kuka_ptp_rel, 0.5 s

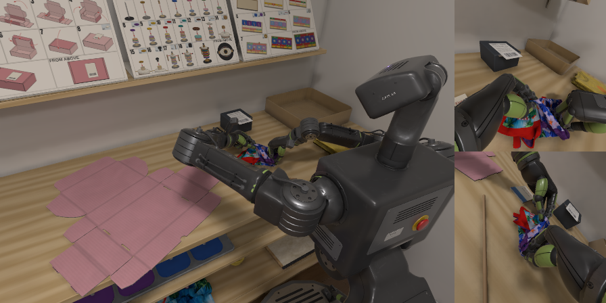R joints 60 30 -65 110 41 -77 44, 487 -31 766, 2 2 -100, 89 46 3, 0, tips 14 42 125, 24 48 125, 6 52 126, -10 41 57, -22 41 52. L joints 96 30 -125 73 11 29 146, 575 27 803, -31 -76 -57, -93 38 0, 0, tips 16 -42 123, 24 -52 126, 6 -49 123, -9 -37 59, -21 -38 54. Torso joints 264. Base. Camera -291 546 1466, 75 -34 -57, -40 -91 2

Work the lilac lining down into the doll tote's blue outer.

R: PTP_REL {A1 -2.01, A2 3.70, A3 0.59, A4 3.95, A5 -1.37, A6 4.45, A7 -1.75}
R: GRIP(0.1)
R: SET_ring({ring_x 0.1, ring_y 1.0, ring_z -1.1})
L: PTP_REL {A1 0.03, A2 0.02, A3 0.00, A4 0.07, A5 0.00, A6 -0.05, A7 0.00}
L: GRIP(0.3)
